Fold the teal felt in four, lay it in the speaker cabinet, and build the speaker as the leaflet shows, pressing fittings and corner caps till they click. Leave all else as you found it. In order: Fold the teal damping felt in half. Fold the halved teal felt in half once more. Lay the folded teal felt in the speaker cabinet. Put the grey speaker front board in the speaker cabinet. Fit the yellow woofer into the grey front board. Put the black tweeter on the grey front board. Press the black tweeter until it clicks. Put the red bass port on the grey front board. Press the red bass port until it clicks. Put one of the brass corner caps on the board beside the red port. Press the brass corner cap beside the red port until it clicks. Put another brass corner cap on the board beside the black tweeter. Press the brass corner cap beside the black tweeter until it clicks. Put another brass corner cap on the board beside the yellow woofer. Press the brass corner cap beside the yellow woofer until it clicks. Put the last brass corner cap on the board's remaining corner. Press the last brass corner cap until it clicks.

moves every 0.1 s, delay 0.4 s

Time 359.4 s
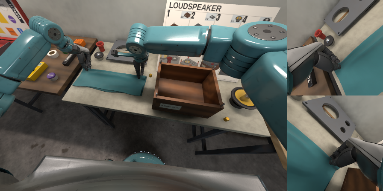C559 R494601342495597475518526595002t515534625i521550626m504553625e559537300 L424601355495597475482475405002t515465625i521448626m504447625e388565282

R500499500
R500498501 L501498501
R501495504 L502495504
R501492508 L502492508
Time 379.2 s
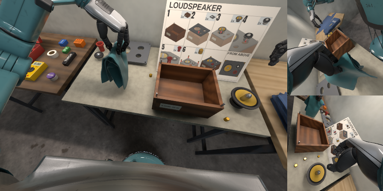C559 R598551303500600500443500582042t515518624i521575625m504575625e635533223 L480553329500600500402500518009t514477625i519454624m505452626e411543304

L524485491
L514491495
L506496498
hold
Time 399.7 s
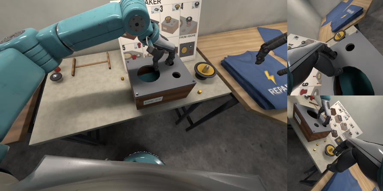C559 R595556311500600500441500580044t515517624i521576625m504576625e635532230 L520578333502600495414499449039t515481625i520428625m504427625e428544308

R478528540501495500500e484504539 L500494500t500505500i501495500m500495500
R481526536501496500500 L500489499t500501500m500499500
R488523524501497500500 L499477500m500502500
R494521512 L494468500
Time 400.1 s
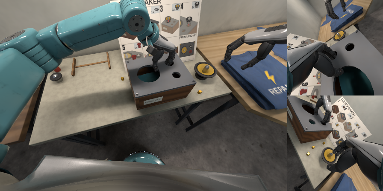C559 R585568328500600499434500575044t515517624i521576625m504576625e631533248 L519578333502600494414499449045t515484625i520424625m504422625e428544308

R498512504 L477472500
L460484501501500500500e465492493
L449495502
L447500502
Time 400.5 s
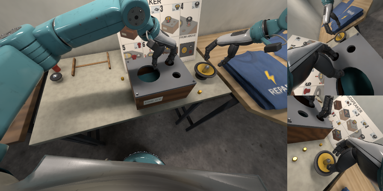C559 R577581343500600499429500571044t515517624i521576625m504576625e624537263 L519571333502600494414499449055t515488625i521419625m504418625e428539308

L447503502500501501500
L447503502
L446503501500500501500
L446503501e461501473
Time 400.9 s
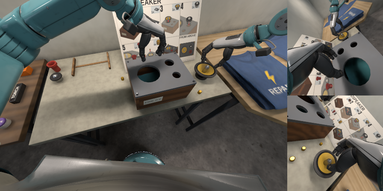C559 R577583343500600500429500571044t515517624i521576625m504576625e624537263 L502565333502600496414500448054t515488625i521419625m504419625e411539304

L446503502e463500471
L447503502e468500471
L447503502500500501500e470500470
L447503502501500501500
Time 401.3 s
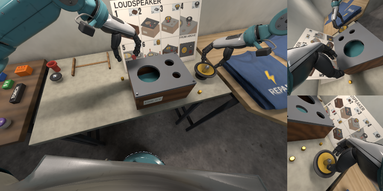C559 R577583343499600500429500571044t515517624i521576625m504576625e624537263 L482566334502600496414500449054t515488625i521419625m504419625e397541297

L447503502
L447503502
L446503502
L446504502500501501500
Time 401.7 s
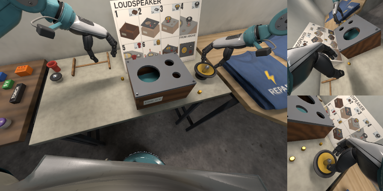C559 R577583344499600500429500571044t515517624i521576625m504576625e624537263 L459567335501600497414499449054t515488625i521419625m504419625e383541284

L447503502
L447503501
L447503501501500500500
L447503502
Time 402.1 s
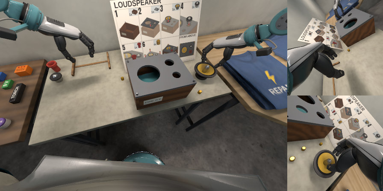C559 R577582343499600500429500571044t515517624i521576625m504576625e624537263 L436568336501600498414500449054t515488625i521419625m504419625e374540271

L448503502
L452503501500500501500
L461502501e499496497
L473501501
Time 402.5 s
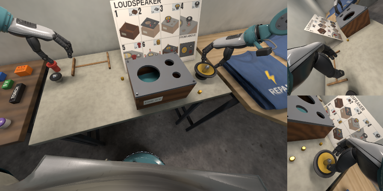C559 R577582343499600500429500571044t515517624i521576625m504576625e624537263 L410570336501600499413500450054t515488625i521419625m504419625e369539261

L486501501
L496501500500500501500
hold
hold
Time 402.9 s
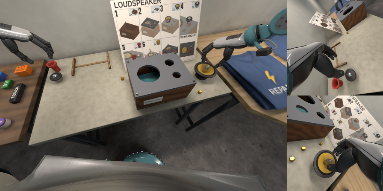C559 R577582343500600500429500571044t515517624i521576625m504576625e624537263 L392571337501600499413500450054t515488625i521419625m504419625e368538260

R500509500t500506500i500495500m500495500
R500519501
R501522501i500495500m500495500
R500519500t500505500i500495500m500495500
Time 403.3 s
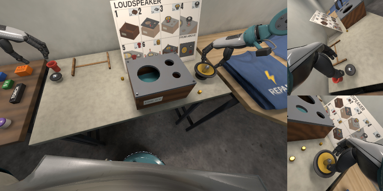C559 R577583343500600500429500571044t515517624i521576625m504576625e624537263 L389571337500600499413500450054t515488625i521419625m504419625e368538260

R500512500t500504500i500495500m500495500
Rt500504500i500495500m500495500
Rt500505500i500495500m500495500
Rt500505500i500495500m500495500
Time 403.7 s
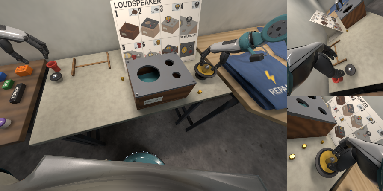C559 R577590344500600500429500571033t515523625i521571625m504571625e624540263 L389571337500600499413500450054t515488625i521419625m504419625e368538260

Rt500505500i500495500m500495500
Rt500505500i500494500m500495500
Rt500499500i500496500m500495500
Ri500500499m500497500
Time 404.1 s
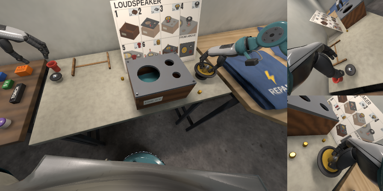C559 R577592344500600500429500571022t515528625i521565626m504565625e624540263 L389571337500600499413500450054t515488625i521419625m504419625e368538260

Rt501511497i500493498m500498499
Rt502521494i499488496m500496498
Rm500496497
Rm500495497
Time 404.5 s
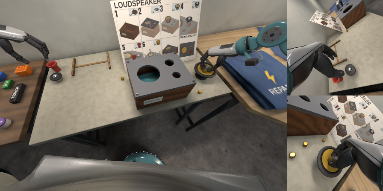C559 R577592344499600500429500571018t515528625i521562626m504560626e624540263 L389571337500600499413500450054t515488625i521419625m504419625e368538260

R500498500t501519494i499488496
R500488500i499487496m501494498
R500475500
R499460500t502521492i499485494m501493497e500483501
R496450499t503524491i499484493e498479504
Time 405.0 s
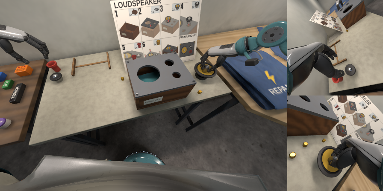C559 R577592344500600500429500571014t515531625i521561626m504560625e624540263 L389571337500600499413500450054t515488625i521419625m504419625e368538260

R487449498m500492496e496480506 L499500500
R475454496e494483508
R463465493i499484494e491485512
R455474492e489486514
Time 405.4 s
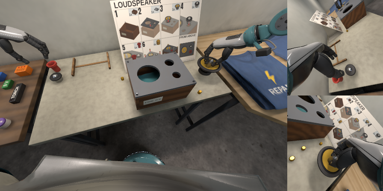C559 R577580343500600500429500571014t515532625i521560626m504560625e624537263 L389571337500600499413500450054t515488625i521419625m504419625e368538260

R451480491e486487517
R450482490e485488517
R450485488e483488518
R450487487e481487518
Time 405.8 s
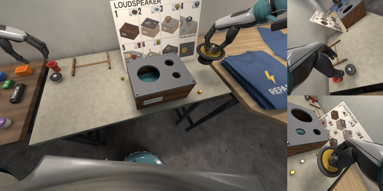C559 R565563341500600500429500571013t515532624i521560625m504560625e622530266 L389571337500600499413500450054t515488625i521419625m504419625e368538260

R450490485e478487519
R450492483e477487518
R450496481e477488517
R450497480e474487517
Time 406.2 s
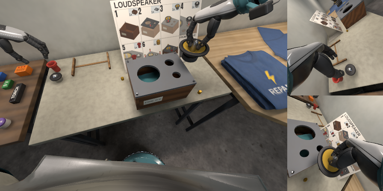C559 R541556336500600500429500571013t515532624i521561625m504560625e613523275 L389571337500600499413500450054t515488625i521419625m504419625e368538259

R452498480e472489517
R455499481e471491516
R466506485e478496512
R479514491e486501508
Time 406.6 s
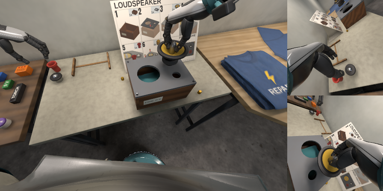C559 R520554328500600500429500571013t515532624i521561625m504560625e603517283 L389571337500600499413499450054t515488625i521419625m504419625e368538260

R491521496e495507505
R498524498e500510503
R500523500
R500519500
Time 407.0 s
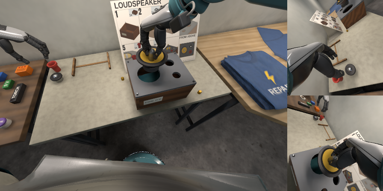C559 R506556323500600500429500571013t515532624i521561625m504560625e595515288 L389571337500600499413500450054t515488625i521419625m504419625e368538260

R500511500
R501503500
hold
hold
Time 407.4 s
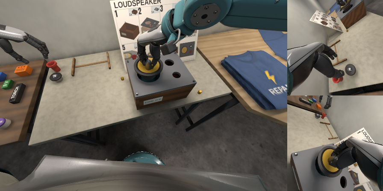C559 R504566322500600500429500571013t515532624i521561625m504560625e593519289 L389571337500600499413500450054t515488625i521419625m504419625e368538260

R500500500
R500505500
R500511499
R500513499
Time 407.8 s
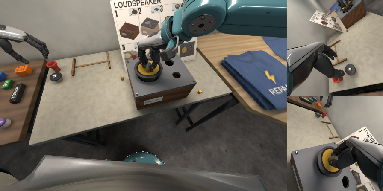C559 R504568322500600500429500571013t515532624i521561625m504560625e594521290 L389571337500600499413500450054t515488625i521419625m504419625e368538260

R500513499
R500513499
R500513499
R500513499
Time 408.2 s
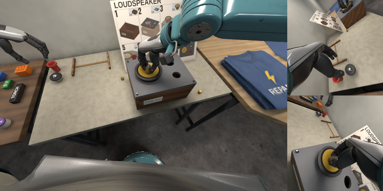C559 R504572322500600500429500571013t515532624i521561625m504560625e594523290 L389571337500600499413500450054t515488625i521419625m504419625e368538260

R501514499
R501513499
hold
R501512499
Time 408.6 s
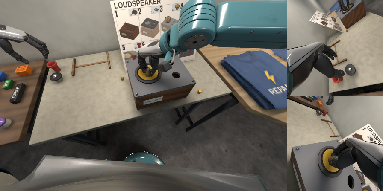C559 R504575322499600501429498571013t514532624i521560625m504559624e594525291 L389571337500600499413500450054t515488625i521419625m504419625e368538260

R501513499
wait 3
Rt501513496i499492497m501497499 L500512501t500505500i500494500m500494500
R501511499t500500501i500499500m500499500 L500526501t500510500i500490500m500490500
R501509499t500499500i500501500m500501500 L499537501
R501507499t500498500i500501500m500501500 L499541501
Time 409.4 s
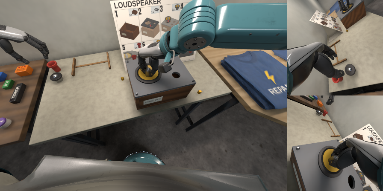C559 R504576322499600501429498571013t515532624i521560625m503559624e594526291 L389571337500600499413500450054t515488625i521419625m504419625e368538260

R501506499t500497500i500502500m500502500 L500536500
R500504500t500496500i500502500m500502500 L500526500
R501501499t501490500i500510500m500509500 L500513500
R501499499t501489500i500512499m500510500
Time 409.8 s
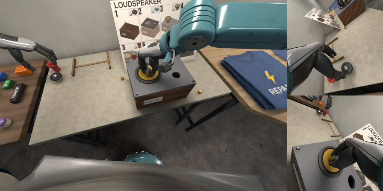C559 R504576322499600501429499571015t514531624i521561626m503561625e594525291 L389582337500600499413500450072t515497625i521410625m504410625e368540259

R500495500t501489501i500512500m501507501 L500500500
R500489500t500497500i500504500
R503478500t500501500i500499500
R509471500t500503500i500497500
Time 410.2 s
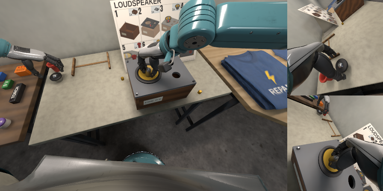C559 R504576321500600500429500571030t515523624i521569625m503569625e594525290 L389592337500600499413500450074t515498625i521409625m504409625e368542258

R525474498500504500500
R541483496500508500500e533492477
R550490496500510500500e539496471
R552493496499510499500e538500469
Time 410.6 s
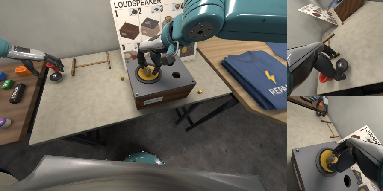C559 R505569322500600500429500571037t515520624i521573625m504572626e594523290 L389592337500600499413500450074t515498625i521409625m504409625e368542258

R552494496499509499500e535502467
R551494496500509500500e533502464
R551494495500509500500
R551494495499509499500
